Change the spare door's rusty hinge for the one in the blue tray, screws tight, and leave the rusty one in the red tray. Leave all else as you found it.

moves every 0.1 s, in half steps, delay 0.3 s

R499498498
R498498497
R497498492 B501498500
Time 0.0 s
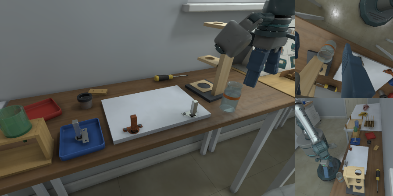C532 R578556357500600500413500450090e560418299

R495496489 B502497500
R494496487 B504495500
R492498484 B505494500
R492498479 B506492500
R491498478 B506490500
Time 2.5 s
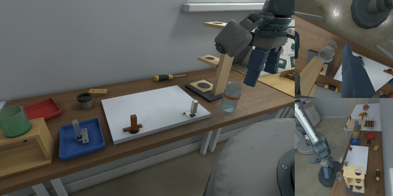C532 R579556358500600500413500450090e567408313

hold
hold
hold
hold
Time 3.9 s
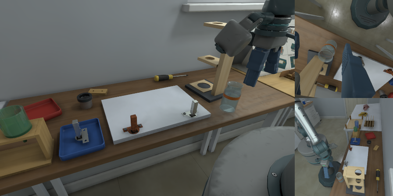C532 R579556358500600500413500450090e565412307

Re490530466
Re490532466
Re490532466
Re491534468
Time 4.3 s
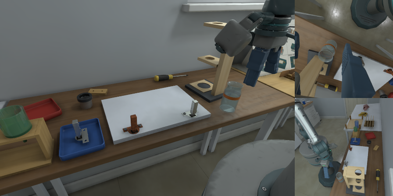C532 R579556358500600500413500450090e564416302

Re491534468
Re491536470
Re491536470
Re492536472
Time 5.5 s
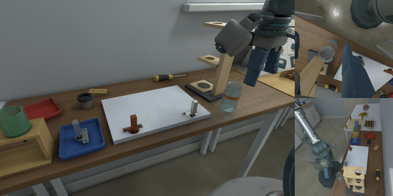C532 R579555358500600500413500450090e558439282

Re498516494
hold
hold
hold
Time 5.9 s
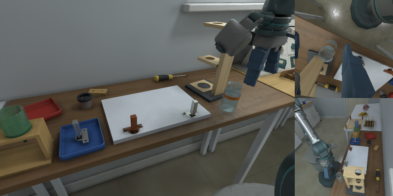C532 R579556358500600500413500450090e558443280

hold
R482500502500494500494
R463500509500488500482
R438500518500480500500
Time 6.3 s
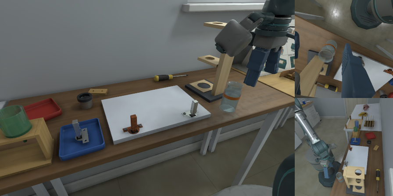C532 R579556358500600500413499450090e558443279

R423500525500474500472
R405502534500466500500
R393506544501460502490
R391508560501454502500
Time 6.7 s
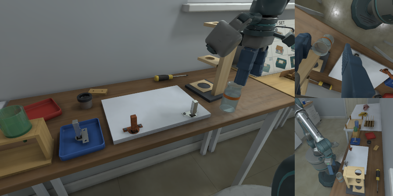C532 R568556361500600499420500440059e556443281

R398512574501448502500
R408516591501444502500
R419520603501440502500
R426520611501438502500
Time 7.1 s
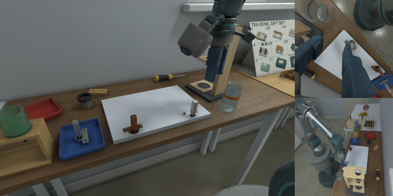C532 R548558373501600499442500418049e552446292

R427520613501438502500
R428520614504438502500
R431522612504440502500
R450524612503446501500
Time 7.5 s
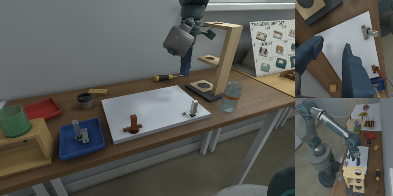C532 R532562394501600499481499402049e545454312

R471526611503458501500
R491532605503468501500
R500536594503474501500
R504536578503480501500
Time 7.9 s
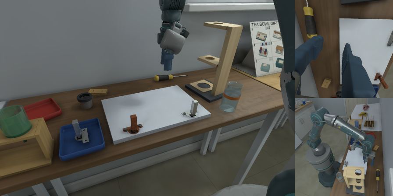C532 R522566414501600499515499401049e540464326

R505530561503486501500
R503522543503492501500
R503516527503494501500
R501508513
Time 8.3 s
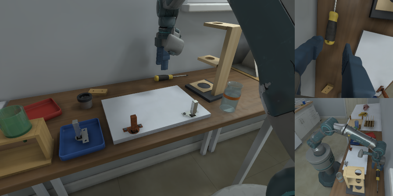C532 R521574433500600499532499405049e538483343

hold
hold
hold
hold
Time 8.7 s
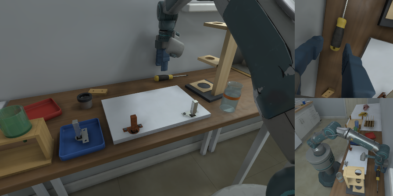C532 R521577437500600500535500406049e538487346

hold
R498494497
hold
hold
R500496496
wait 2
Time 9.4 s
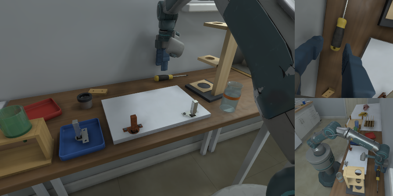C532 R521577437500600500535500406049e538487346

R498518497500500500497
R496540498
R496556498
R496556498
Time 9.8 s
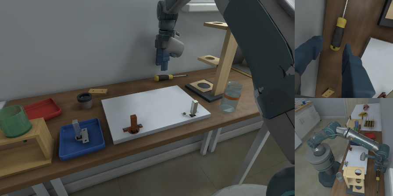C532 R521576437500600500535500406049e538487346

R498550497
R497546499
R499534503
R498522504
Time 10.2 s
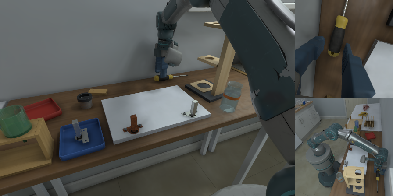C532 R520589437500600500535500406046e537491349

R498510501
R498506501500500500475
hold
hold
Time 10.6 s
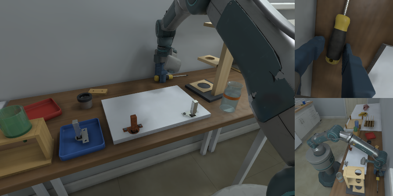C532 R520594438500600500535500406046e537494350

hold
hold
hold
R498486501
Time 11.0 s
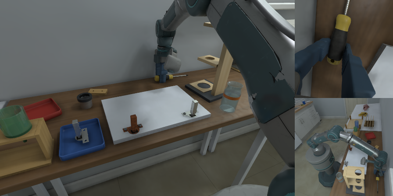C532 R520594438500600499535499406031e537495351

R497466499
R497444495
R494432487500500500500
R486434474495500503500
R474438459491498508500
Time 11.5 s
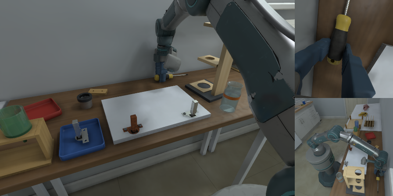C532 R520590438500600500535500406031e537492349

R461436435487498513500
R447430413481496519500
R438426398474496526500
R431430390468496532500
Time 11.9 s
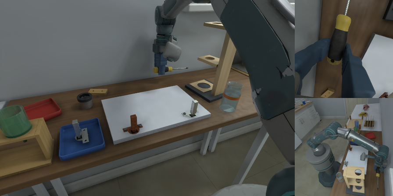C532 R516578432496600496535497406031e537485344

R428432387465496539500
R425432384466496543500
R426434386464494551500
R428436389463494557500
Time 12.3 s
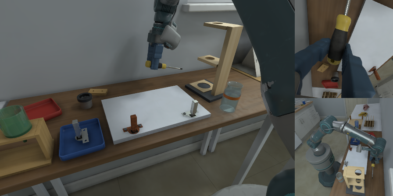C532 R506566415482597482538490408031e537477338

R434442400462496567500
R439448411464502575500
R445454421468510584500
R450458432473520588500
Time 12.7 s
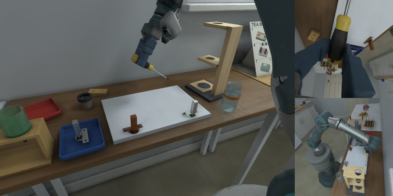C532 R490552391450575457547482414031e540469331

R459464446480528581500
R467474459488532567500
R480494472495526544500
R490514485496514524500
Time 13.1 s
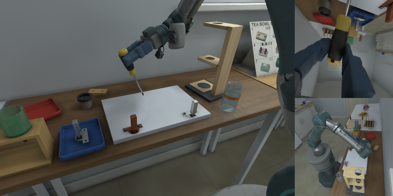C532 R479544376416527452547492412031e544469332

R496524493498504508500
R498524497
R500518496
R501514497
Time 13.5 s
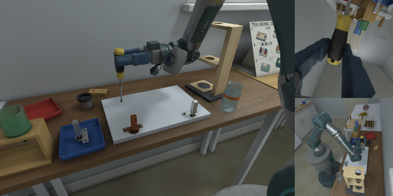C532 R475544372406501465535500406031e544471334

R501508497
hold
hold
R499508498501500497507
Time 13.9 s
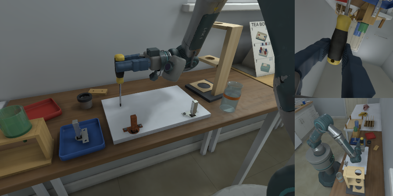C532 R475547371406500465535500406031e544473336

hold
hold
R496514498
R498520497500500496500
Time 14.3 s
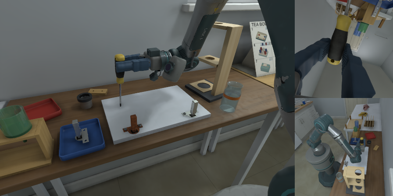C532 R476547371406500465535500406032e544473336

R502524499505502485500
R507528500508502471500
R507526500510500460500
R506522498511500458500
R503520498512500455500
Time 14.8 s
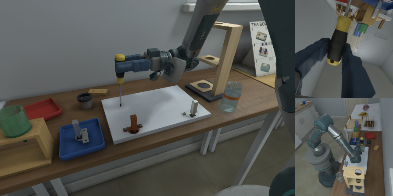C532 R476548372406504466534502406032e545471334

R502518496513500456500
R501518497513500454500
R500518496515500453500
R498518494515500453500
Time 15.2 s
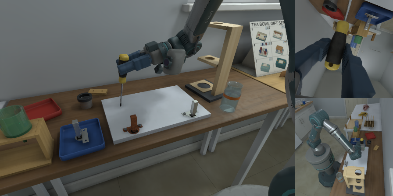C532 R477551372411533468535501406032e544463324

R498516494515500453500
R497516495515502453500
R497516495516502450500
R498514494516500450500
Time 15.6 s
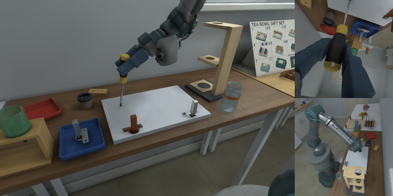C532 R477552372424558472535501406031e542458316

R500512496516500450500
R498512494516500450500
R498510494515500448500
R500510496516500447500
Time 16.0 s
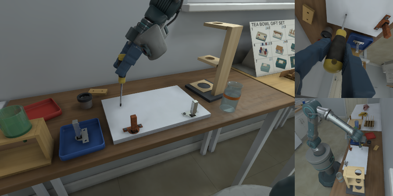C532 R477555372450585482535501406031e537452306

R500508496516500447500
R500508496517500449500
R500508496515500453492
R501512497510500470500
